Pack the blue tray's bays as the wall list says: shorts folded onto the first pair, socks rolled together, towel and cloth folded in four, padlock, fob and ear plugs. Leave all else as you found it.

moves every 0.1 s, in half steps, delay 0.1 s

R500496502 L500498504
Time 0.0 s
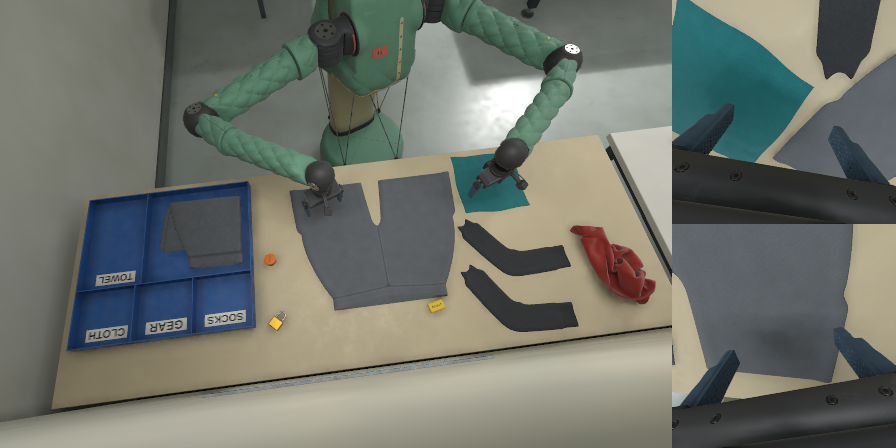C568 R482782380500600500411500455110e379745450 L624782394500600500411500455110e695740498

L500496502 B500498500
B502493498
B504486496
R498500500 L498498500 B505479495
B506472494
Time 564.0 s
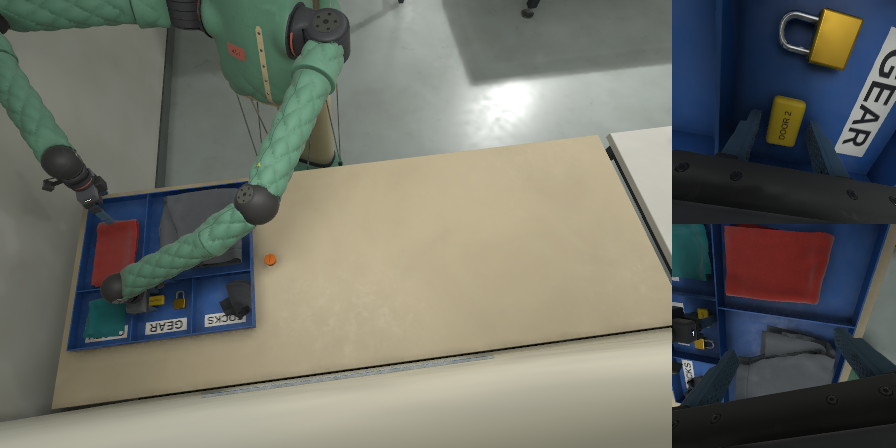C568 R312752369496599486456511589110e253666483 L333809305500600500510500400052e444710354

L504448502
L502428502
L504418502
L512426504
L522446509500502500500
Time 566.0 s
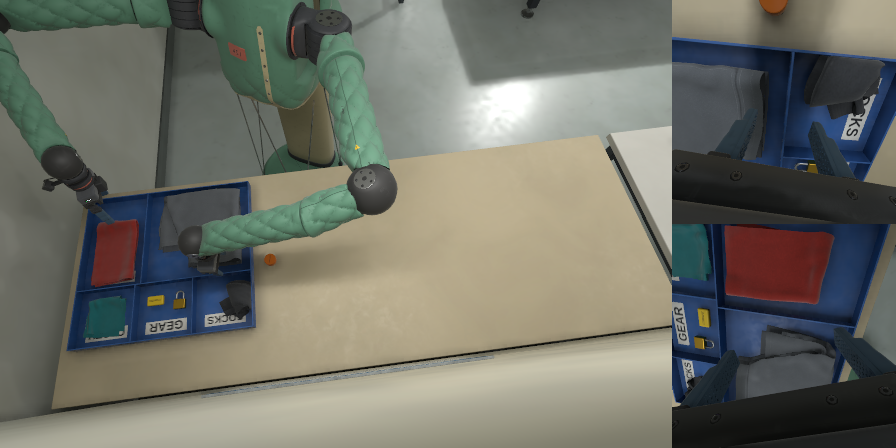C568 R313752369496599486456511589110e253666484 L400780330500600500497500400060e517681347

L585504531500504500500
L579504527502504500500
L575506523502504500500e557502518
L569516522e549506516
L561526520
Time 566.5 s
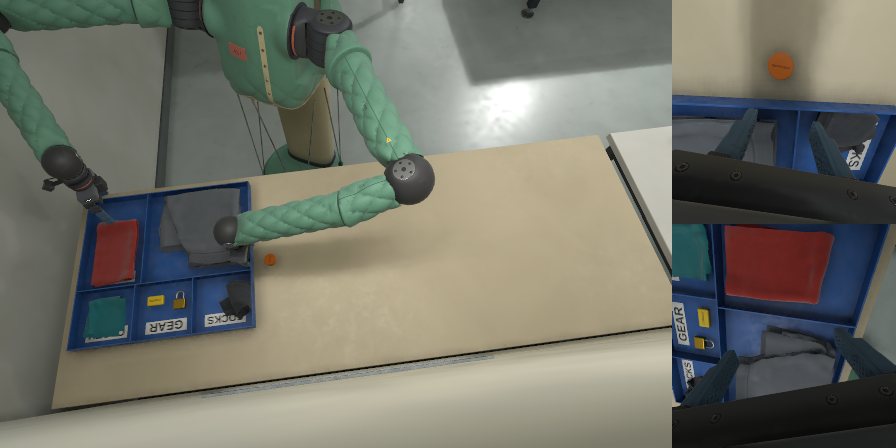C568 R313752369496599486456511589110e253666484 L422782337500600500493500400060e538681352

L551544516
L540554513
L528546509
L518532507
L510516506
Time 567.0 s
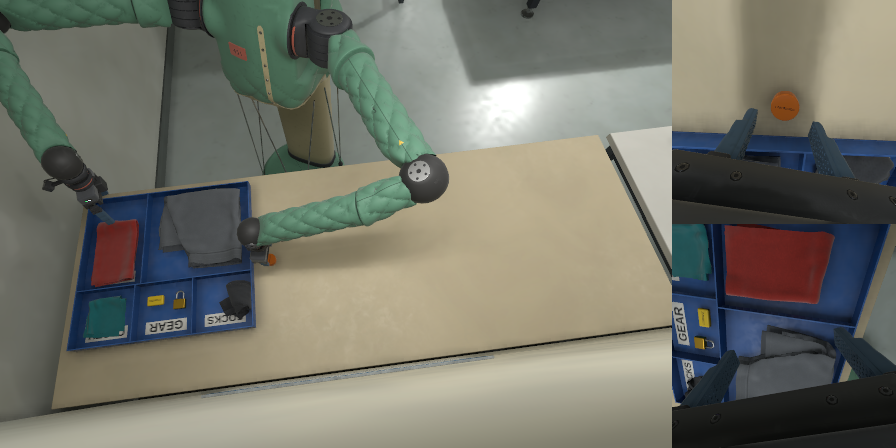C568 R313752369496599486456511589110e253666484 L433794341500600500493500400060e548686356

hold
hold
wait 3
L500498500
hold
hold
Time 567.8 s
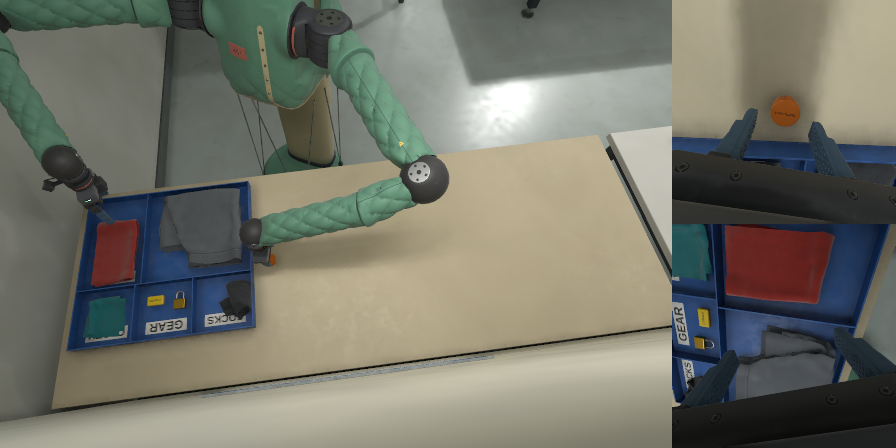C568 R313752369496599486456511589110e253666484 L434796341500600500493500400060e548688356

hold
L496506502
L492518502
L492532500e472518487
L496540500e470520487
L498538500
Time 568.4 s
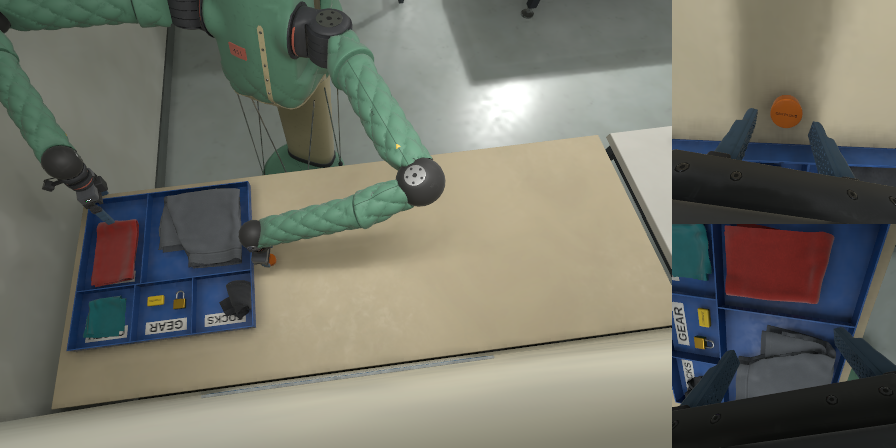C568 R313752369496599486456511589110e253666484 L432800341500600501493501400060e546690355

L500534502
L502524502
L502514502
L502506502
hold
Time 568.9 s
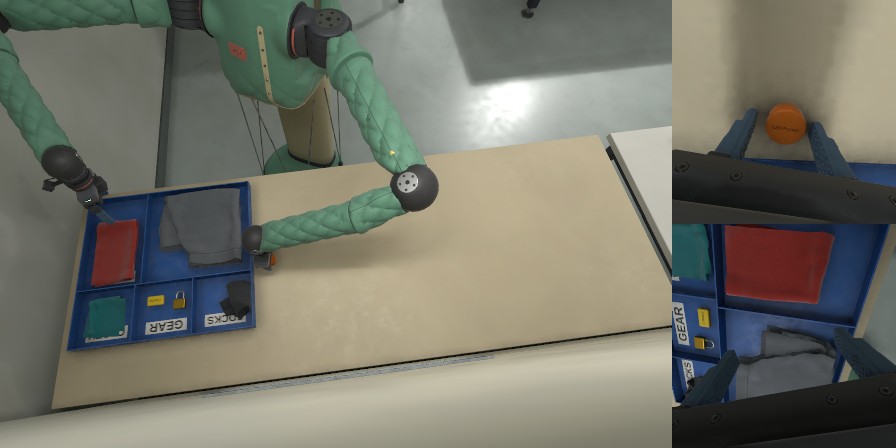C568 R313752369496599486456511589110e253666484 L432809341500600500493500400060e543694354

hold
L500498502500502500496
hold
L502498502500500500496
hold
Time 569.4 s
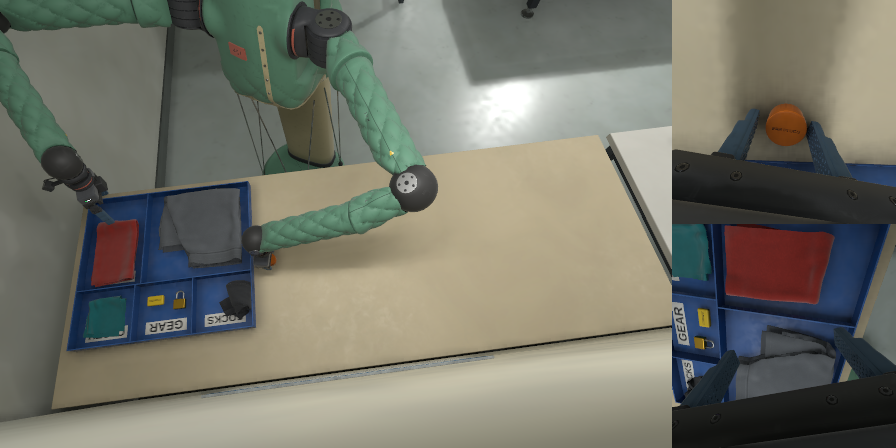C568 R313752369496599486456511589110e253666484 L432809341500600500492500400052e543694354

L502498502500500500496
hold
L500498502498500500496
hold
L502496502500500500496
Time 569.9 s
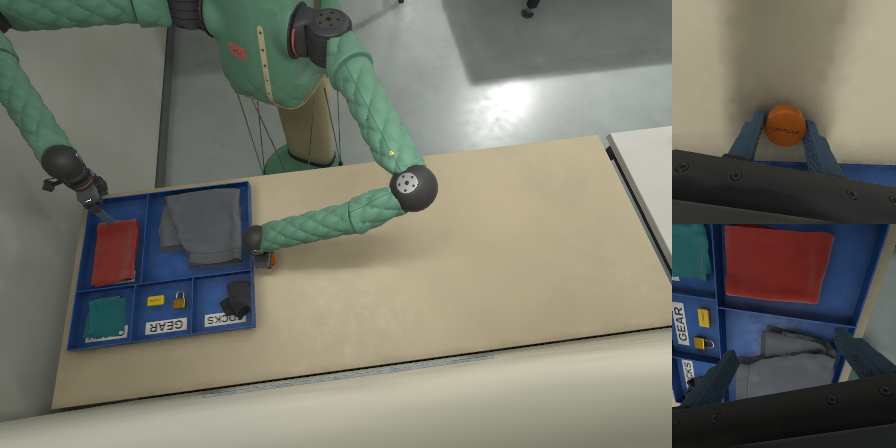C568 R313752369496599486456511589110e253666484 L432809341500600500492500400044e543694354

hold
L502498502500500500496
L500498502
hold
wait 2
L502474502
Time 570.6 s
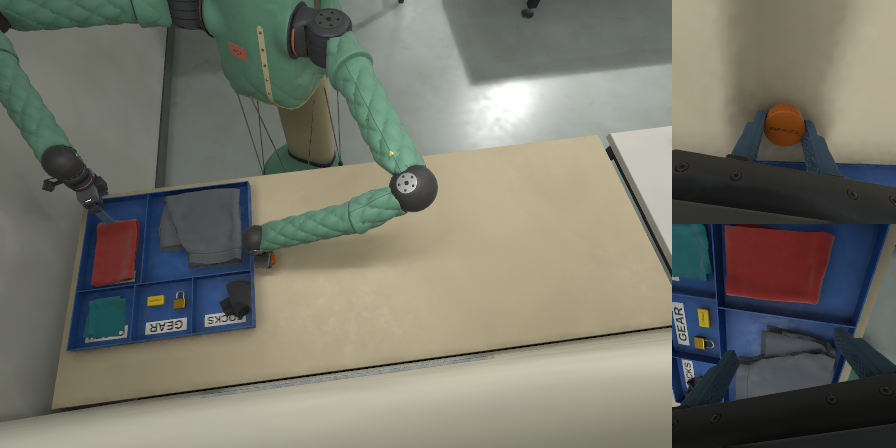C568 R313752369496599486456511589110e253666484 L432809341500600500492500400040e543694354

L502448502
L500426500e504464502
L498416498
L494428496
L490452492500498500500
